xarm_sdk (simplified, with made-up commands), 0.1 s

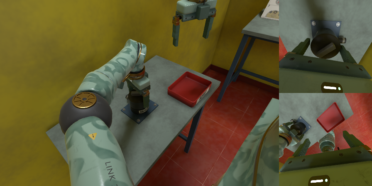R 447 -295 284, -1 0 -100, -41 -91 0, 110. L 535 -100 74, 1 1 -100, 99 -14 0, 98. Camera 183 178 551, 55 -44 -71, -69 -72 -8
right.set_servo_cartesian([447.2, -295.4, 284.1, -180.0, 0.5, -24.0])
right.set_gripper_position(850)
left.set_servo_cartesian([534.7, -100.2, 74.2, 179.7, -0.4, 82.0])
left.set_gripper_position(754)

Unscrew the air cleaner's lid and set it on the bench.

left.set_servo_cartesian([534.2, -100.1, 74.6, 179.8, -0.4, 63.5])
